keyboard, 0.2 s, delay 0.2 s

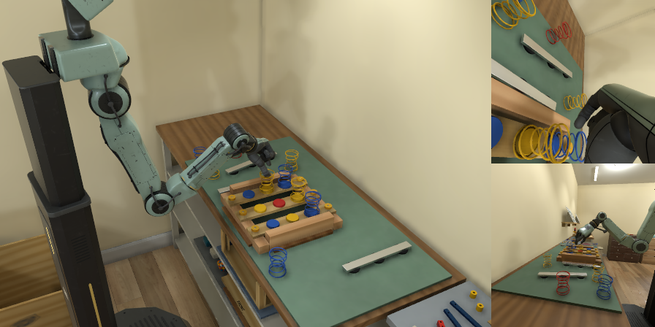R 82 958 1514, 54 84 -4, 8 0 100, 37, tips 19 18 138, 21 93 139, 8 53 78, -13 50 69. Camera 1112, 0 52 85, 100 1 0

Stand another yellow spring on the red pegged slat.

> a31 r10 w24 q3 j2 z13 thumb 3 0 -1 index 0 3 0 middle 0 -1 4 ring 0 -1 2
